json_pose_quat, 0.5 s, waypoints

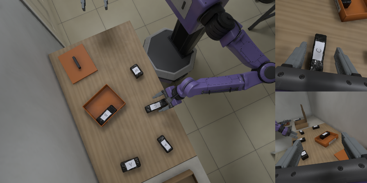R 497 -144 292, 45 89 -9, 89 -45 2, 94. L 450 390 92, 67 -9 -74, -13 -99 0, 67. Base. Camera 614 440 1118, -10 -16 -98, -86 51 0
{"right": {"position": [0.497, -0.144, 0.292], "rotation": [0.348, -0.625, -0.393, -0.578], "gripper": 0.094}, "left": {"position": [0.450, 0.390, 0.092], "rotation": [0.024, 0.931, -0.060, 0.360], "gripper": 0.067}, "base": [0.000, 0.000, 0.000]}

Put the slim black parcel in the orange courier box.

{"right": {"position": [0.498, -0.144, 0.292], "rotation": [0.346, -0.624, -0.394, -0.579]}, "left": {"position": [0.443, 0.393, 0.086], "rotation": [0.025, 0.931, -0.063, 0.358]}}
